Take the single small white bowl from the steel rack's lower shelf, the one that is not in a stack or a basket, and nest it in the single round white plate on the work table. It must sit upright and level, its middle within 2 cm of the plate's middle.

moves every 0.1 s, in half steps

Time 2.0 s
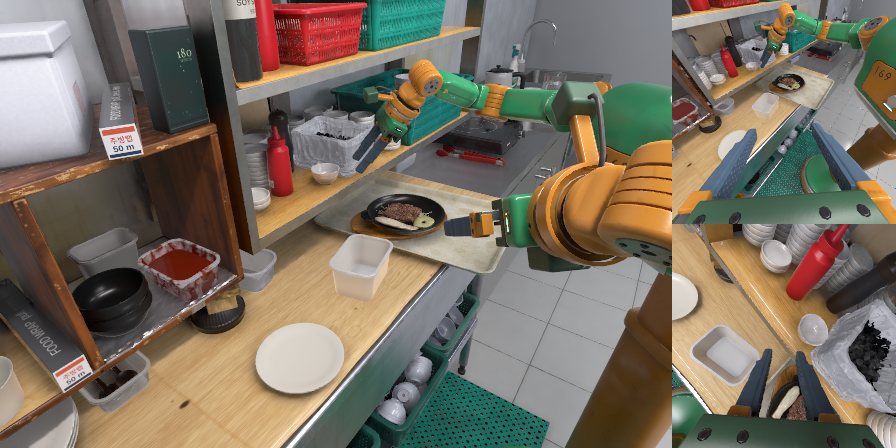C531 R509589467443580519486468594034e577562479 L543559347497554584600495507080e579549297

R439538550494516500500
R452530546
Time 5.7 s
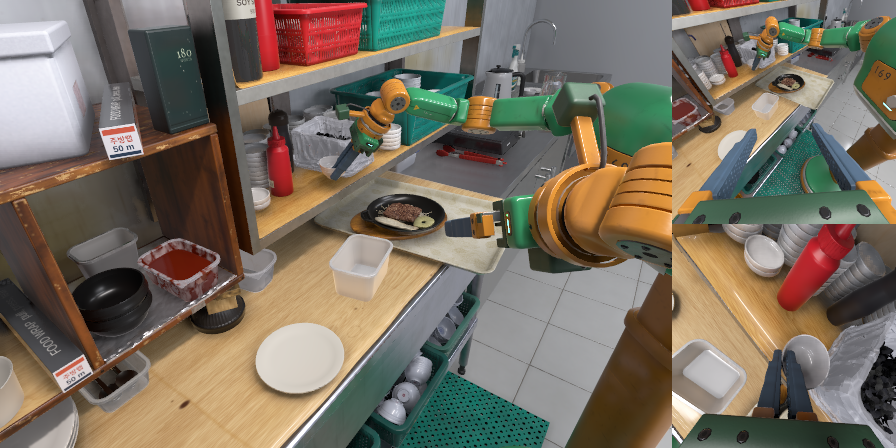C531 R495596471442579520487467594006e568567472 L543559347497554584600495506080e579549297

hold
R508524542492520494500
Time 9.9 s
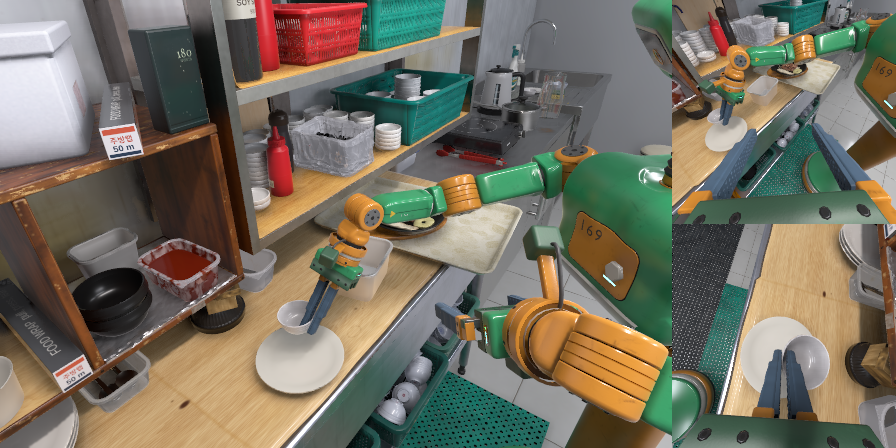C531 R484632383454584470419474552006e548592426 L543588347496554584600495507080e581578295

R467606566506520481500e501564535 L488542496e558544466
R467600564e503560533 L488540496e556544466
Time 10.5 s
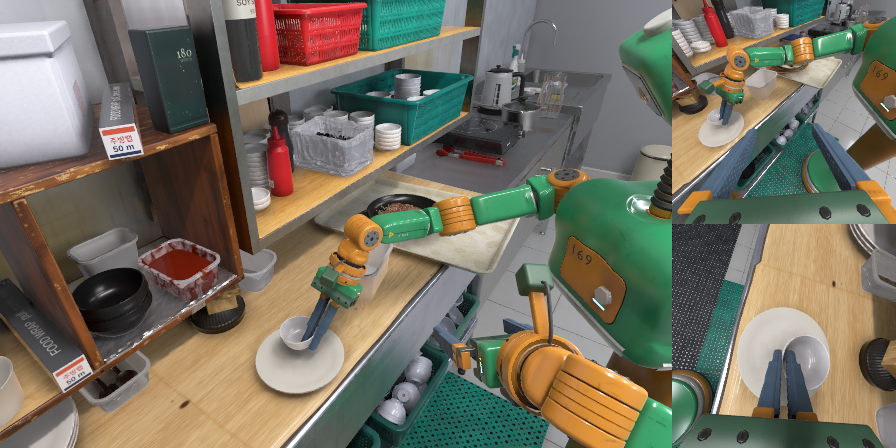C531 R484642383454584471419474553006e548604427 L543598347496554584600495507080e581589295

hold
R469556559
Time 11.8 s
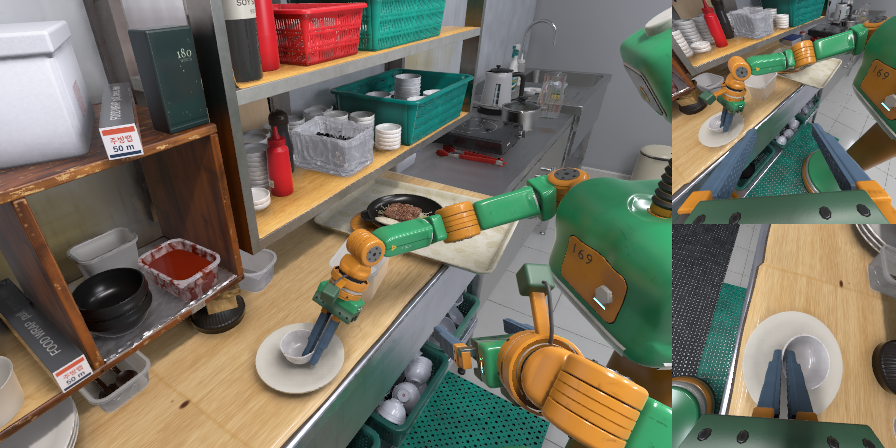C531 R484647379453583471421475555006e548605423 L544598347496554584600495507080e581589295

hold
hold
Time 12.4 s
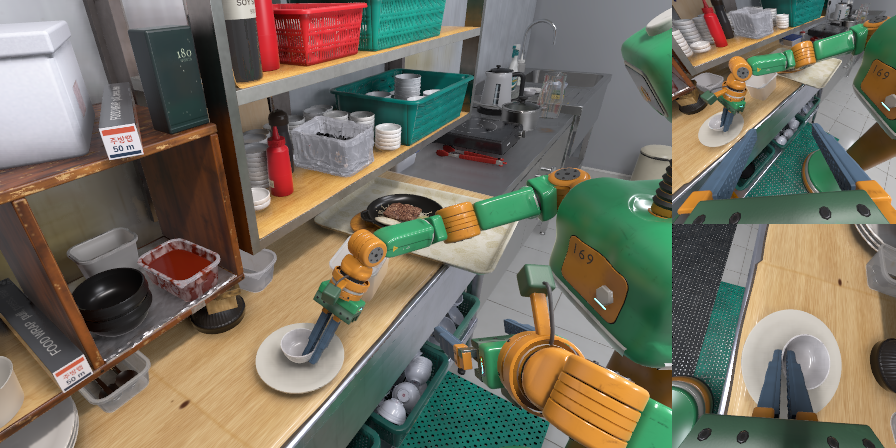C531 R484647380452583472421473556006e548605424 L543598347496554584600495507080e581589295

R468560561506518481500
hold
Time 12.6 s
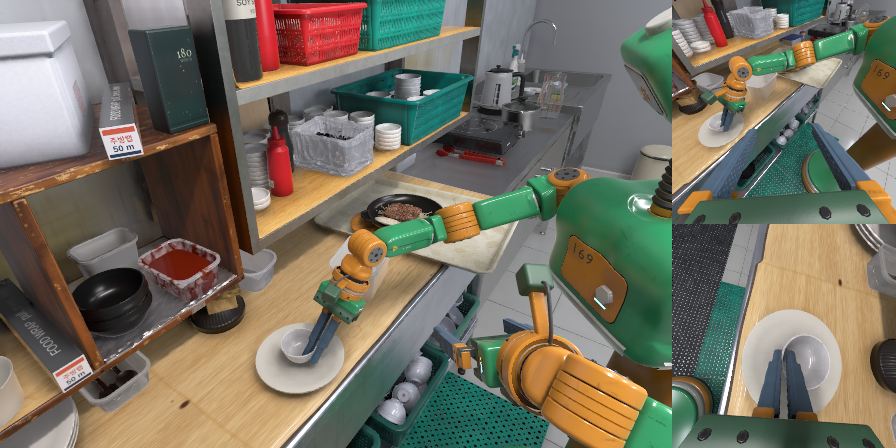C531 R484647380452583471421474555006e548605424 L543599347496554584600495507080e581589295

R466560562506518481524
hold
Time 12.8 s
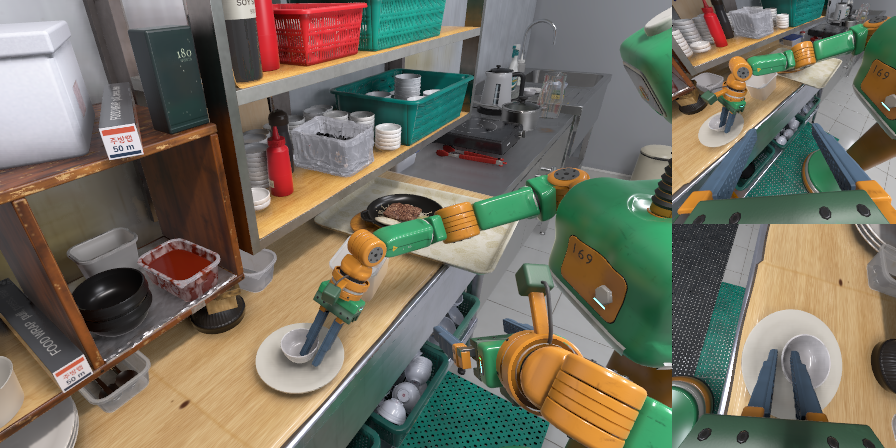C531 R484648379452583471421474555028e548606424 L543599347496554584600495507080e581589295

hold
hold
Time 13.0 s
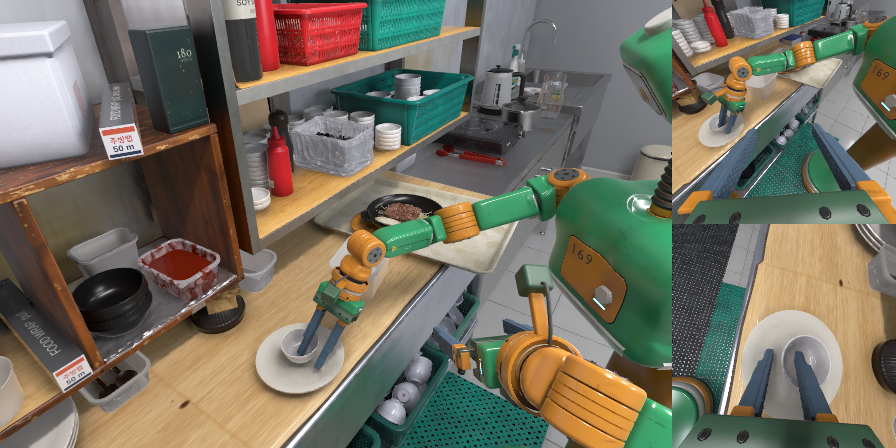C531 R484648379453583471421474555030e548605424 L543599347496554584600495507080e581589295

R470550563
R482528561506518479500
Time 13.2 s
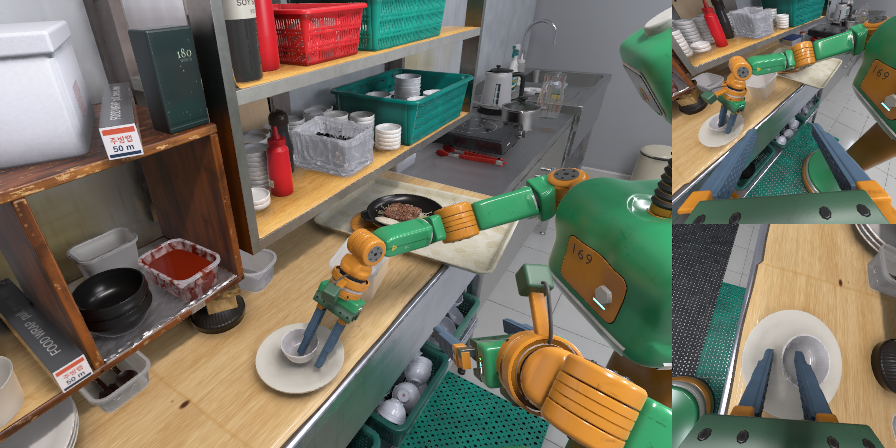C531 R484647380453583471421475555030e548606424 L543598347496554584600495507080e581589295

R494502557504518480540
R508478554501516485540
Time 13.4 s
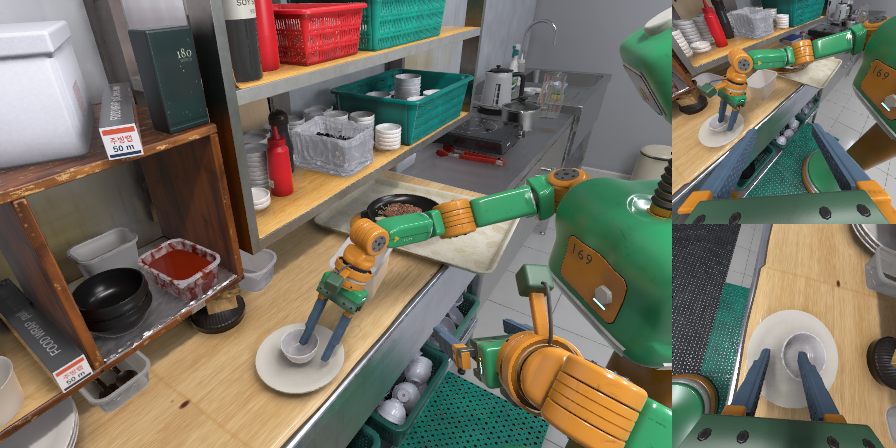C531 R487642381454584471421476556051e548605428 L543598347496554584600495507080e581589295

R519462551500512487540
R526458546501508489500
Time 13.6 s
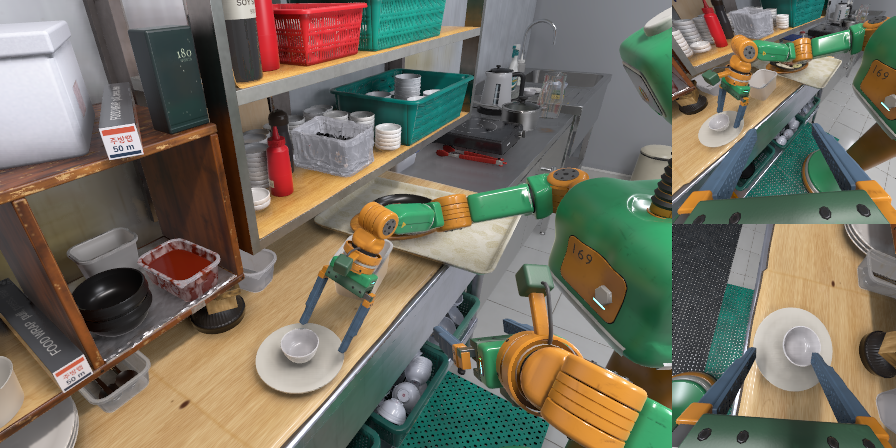C531 R491637383454584471421477557080e548606434 L543598347497554584600495507080e581589295

R525460536501504491500
R520466529
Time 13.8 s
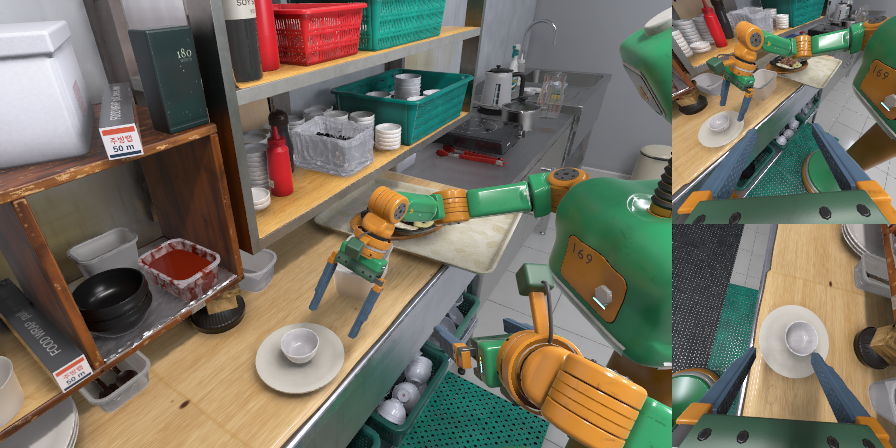C531 R496630387455584471421477556080e549605439 L543598347497554584600495507080e581589295

R511474521500504494500
R499492515
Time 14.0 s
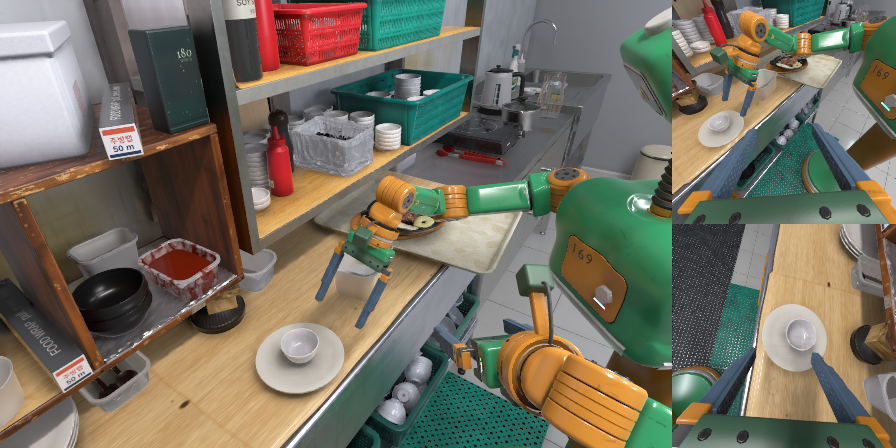C531 R499627388454584471421476556080e549604441 L543598347497554584600495507080e581589295

R489506510
hold
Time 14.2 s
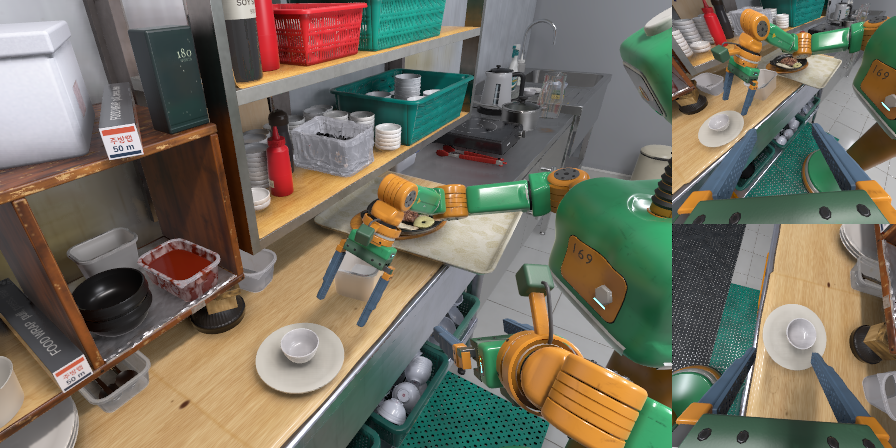C531 R499626388454584471420476556080e549604442 L543599347496554584600495507080e581589295

hold
hold
hold
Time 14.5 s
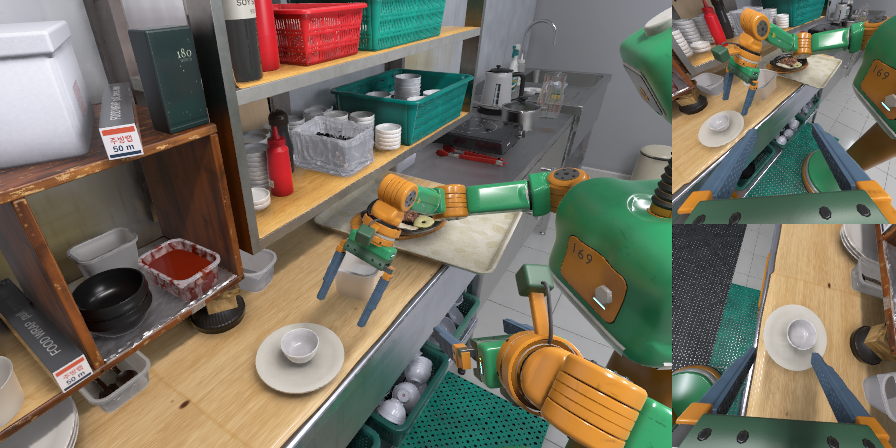C531 R499626388454584471420476555080e549604442 L543598347496554584600495507080e581589295

R482510508
hold
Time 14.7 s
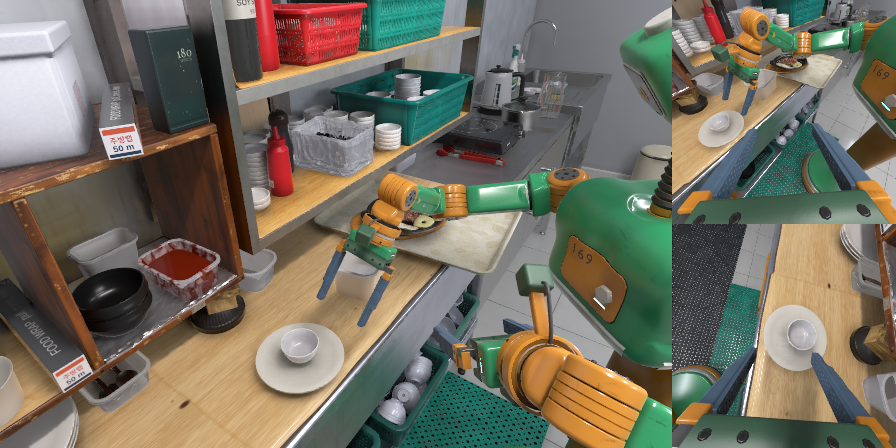C531 R499626388454584471420476555080e549604442 L543598347496554584600495507080e581589295

hold
hold
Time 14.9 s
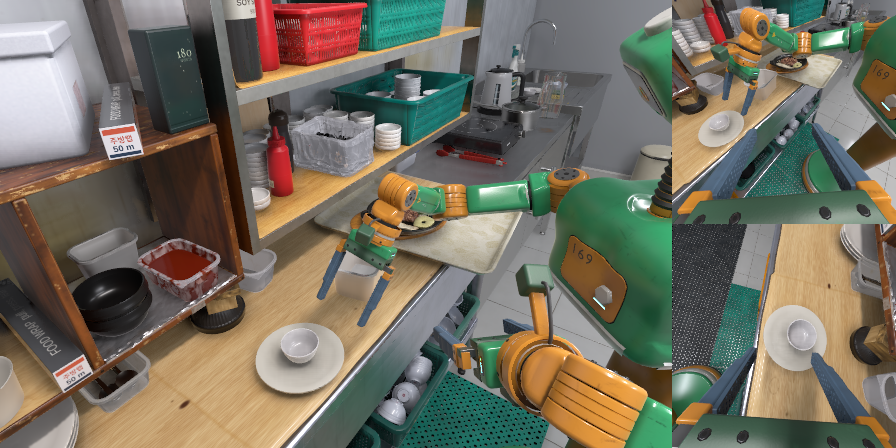C531 R499626388454584471420476555080e549604442 L543598347496554584600495507080e581589295

hold
hold
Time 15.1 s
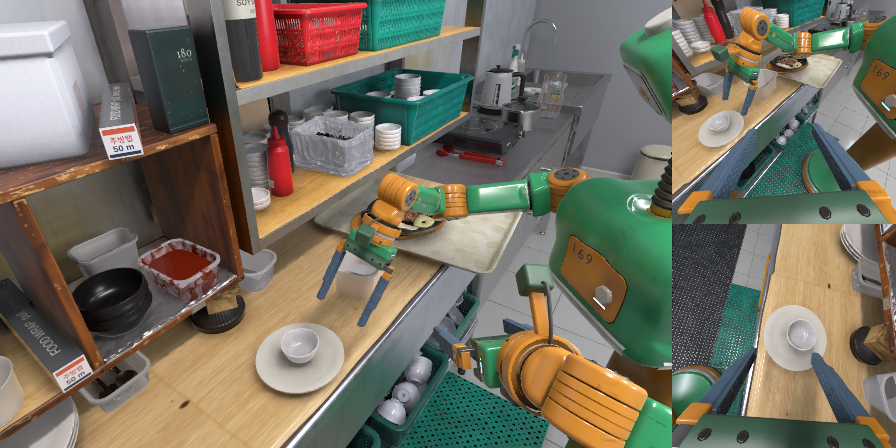C531 R499626388454584471420476555080e549604442 L543598347496554584600495507080e581589295

hold
hold
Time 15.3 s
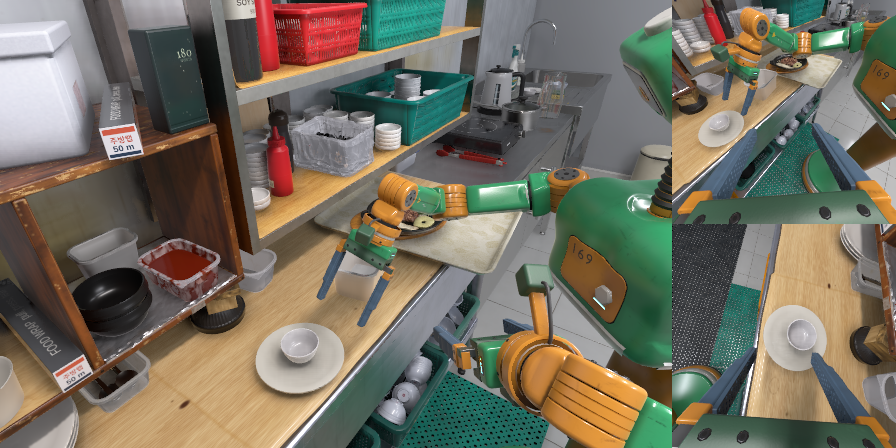C531 R499626388454584471420476555080e549604442 L543598347496554584600495507080e581589295

hold
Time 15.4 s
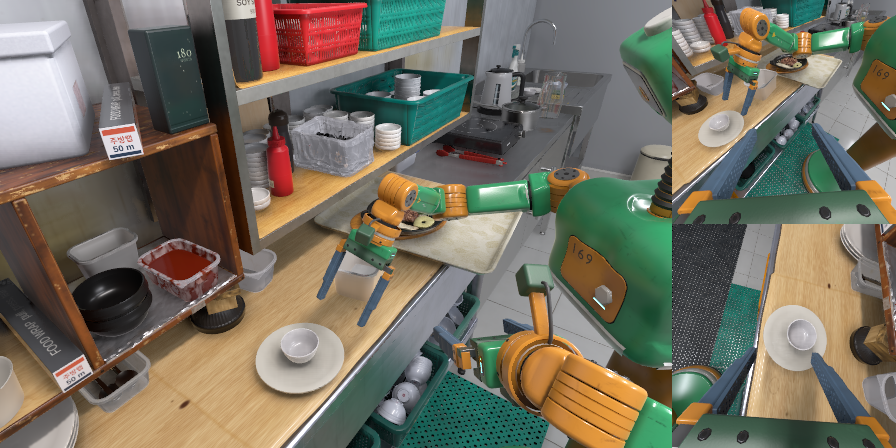C531 R499626388454584471420476555080e549604442 L543598347496554584600495507080e581589295

hold
hold
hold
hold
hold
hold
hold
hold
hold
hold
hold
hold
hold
R482512508
done
